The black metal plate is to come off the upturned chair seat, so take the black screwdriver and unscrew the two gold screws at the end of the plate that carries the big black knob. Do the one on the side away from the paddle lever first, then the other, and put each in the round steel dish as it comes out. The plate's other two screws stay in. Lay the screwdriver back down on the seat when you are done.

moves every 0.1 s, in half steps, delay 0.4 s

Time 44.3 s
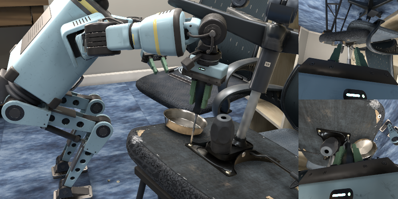C526 R537609460491600502410491542025e469568481 L516633581529550419594500534040e488615702

R500506497511392500500
R501506499508398500500e506510500
R500506500504436501500
R499506499501476501500
hold
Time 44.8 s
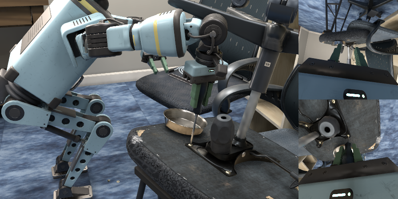C526 R538609460491600503416494446025e470569481 L516633581529550419594500534040e488615702

hold
R503494500
R504486501497508503500
R503486503494548503500e504468513
R499492501491590503500e498464513
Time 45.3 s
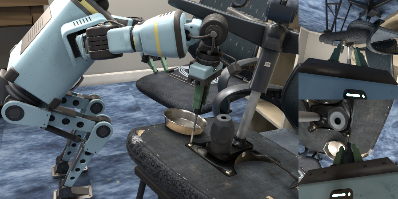C526 R538609460491600503443497418025e471570481 L516633581529550419594500534040e488615702

R497498500489608503500e497474508
R499502499489612503500
R499500501489612503500
R499498501489612503500e498480510
R499498501489614503500
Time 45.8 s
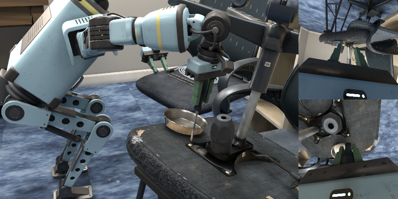C526 R538607460490599502413492452025e472565483 L516633581529550419594500534040e488615702

R499498501489614503500
R497500503489612503500e503474511
R500500503489612503500
R500498503489614503500
R500500503490612504500
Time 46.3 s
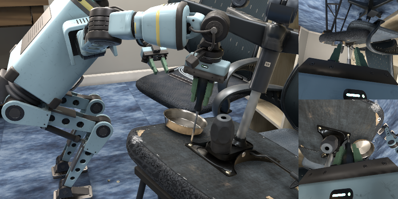C526 R538607460490599502422491562025e471559486 L516633581529550419594500534040e488615702

R501500501490606504500
R501500501490602504500
R501498501489604503500
R501500501489608503500e507476518
R501498501489610503500
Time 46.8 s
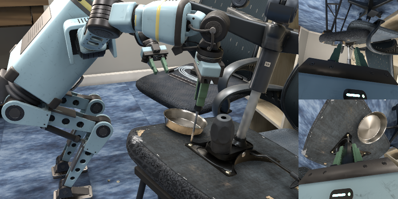C526 R538607461489599503515499599025e472554489 L516633581529550419594500534040e488615702

R503500500489612503500
R503500500489614503500e515478524
R503500500489612503500
R503498500487612504500
R501500499489612503500e520478528
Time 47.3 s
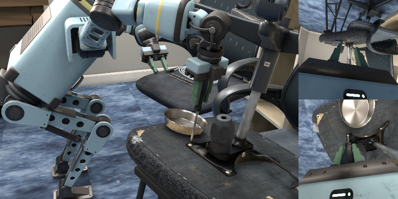C526 R538607461490599503592508539025e474548493 L516633581529550419594500534040e488615702

R500500497489612503500
R500498497487612504500
R500500497489608503500
R501500499489602503500e507496507
R499500499491580503500
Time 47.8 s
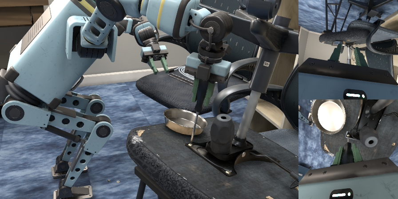C526 R539607461490599503578509438025e479543501 L516633581529550419594500534040e488615702

R500498500496542501500
hold
hold
R501502501
R500508503e490504490
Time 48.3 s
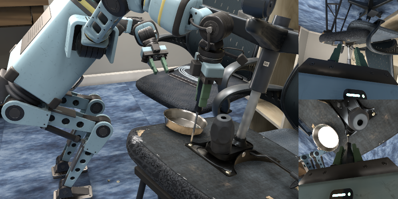C526 R538607460490599502511503401025e482541504 L516633581529550419594500534040e488615702

R499512501e487508484
R497512500501492499500e485510481
R497506500504452499500e480516474
R499506501510408499500
R499506501513388499500
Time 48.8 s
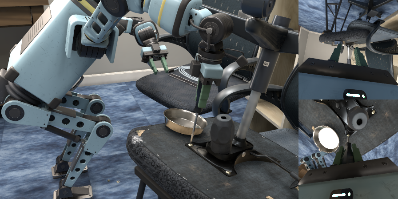C526 R539608461490599502511503401025e481542503 L516633581529550419594500534040e488615702

R499506501514384497500e483524472
R497506503514382497500
R497506503514382497500
R496504501513382499500e486526477
R496504501513384499500
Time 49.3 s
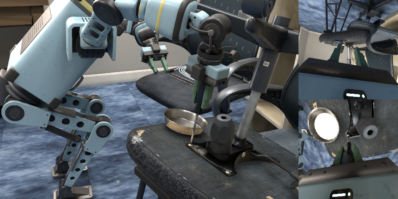C526 R538609461490600502577509437025e475547495 L516633581529550419594500534040e488615702

R496504501513384499500
R497504500514382497500e493526482
R496504499514382497500
R497504500513382499500
R497504500513382499500e497524486
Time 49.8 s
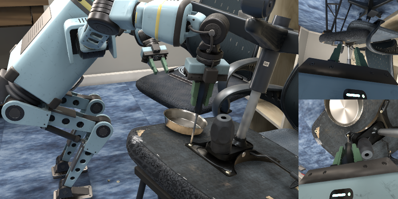C526 R538609461490600502592508539025e471554489 L516633581529550419594500534040e488615702

R497504497513384499500
R497504497513384499500
R497504497513382499500e500522489
R499504499513382499500
R499504499513384499500
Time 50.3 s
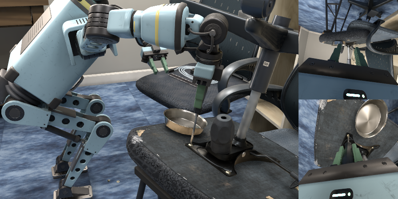C526 R537609461490600502519500598025e470559486 L516633581529550419594500534040e488615702

R500504497513382499500
R500504497513382499500e504516496
R500504497513382499500
R499504499510384499500
R499504499510384499500
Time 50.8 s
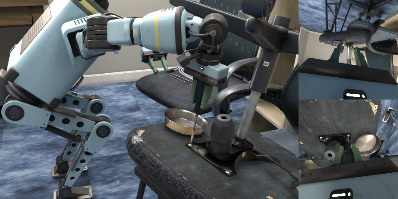C526 R538609460490600502416491553025e470566482 L516633581529550419594500534040e488615702

R500504497510382499500e506510497
R501504499511384500500
R501504499510390499500
R499504499506432500500
R499504499501474501500
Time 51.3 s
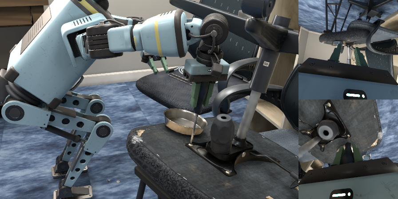C526 R538609460491600502414493450025e471570481 L516633581529550419594500534040e488615702

hold
hold
R500494500499500501500e501486504
R501486501499508501500e503470511
R501484501494548503500e500466514
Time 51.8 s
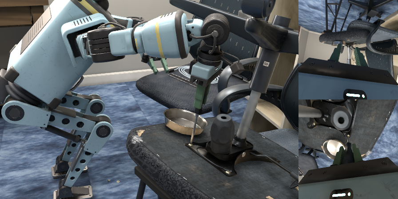C526 R538609460491600503451498413025e472572481 L516633581529550419594500534040e488615702

R500492500490592501500e500476508
R499498499489612503500e497482506
R499500499489614503500
R497500500489614503500
R496500501489614503500e496482507
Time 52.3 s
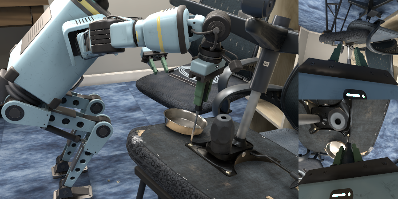C526 R539606460490599502424494435025e472566483 L516633581529550419594500534040e488615702

R499498501489614503500
R499498501487614504500
R499500501487616504500e501478513
R497500503489616503500
R500498503489614503500
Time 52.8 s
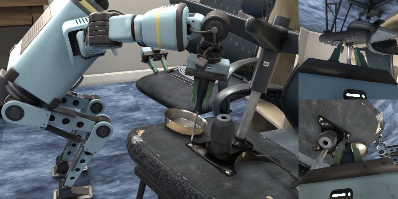C526 R538606460490599502408490537025e471561485 L516633581529550419594500534040e488615702

R499498501489612503500e503476514
R500500503489608503500
R500498503490604501500
R501500501491606503500
R501500501490610504500
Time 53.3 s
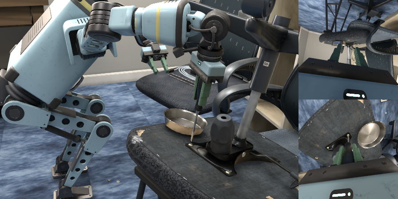C526 R538607461489599502490497599025e472556488 L516633581529550419594500534040e488615702

R501500501487614504500
R501498501487614501500e508472520
R503500500489614503500
R503500500489616503500
R501500499489614503500
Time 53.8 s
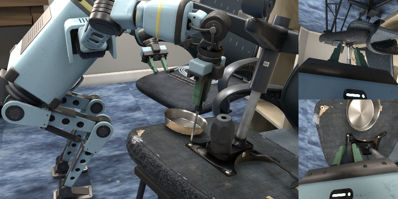C526 R538606461489599503579507560025e473551491 L516633581529550419594500534040e488615702

R501498499489614503500e518476527
R501498499487614504500
R501500499487614504500
R501500499489614503500e522484528
R500500497489614503500
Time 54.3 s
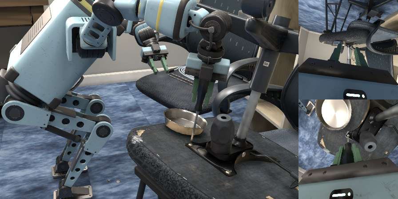C526 R538607461490599503590510458025e477545498 L516633581529550419594500534040e488615702

R500506497490580501500
R497516497496532501500
R497514500503472500500e476518467
R499508501507420499500e462530450
R497504500511392497500e471528459
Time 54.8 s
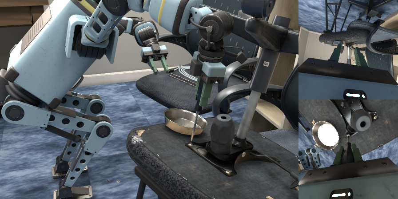C526 R539607461490599502518504402025e482541504 L516633581529550419594500534040e488615702

R499504501514384497500
R497504503513382499500
R496504501513382499500e483524474
R496504501514382497500
R496504501513382499500
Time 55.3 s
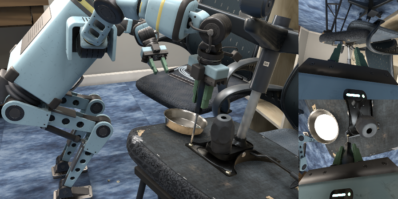C526 R538608461490600502573508432025e476546496 L516633581529550419594500534040e488615702

R496504501513382499500e492526480
R494504500514382500500
R496504499514384500500
R496504499513382499500e496524484
R496504499513384499500
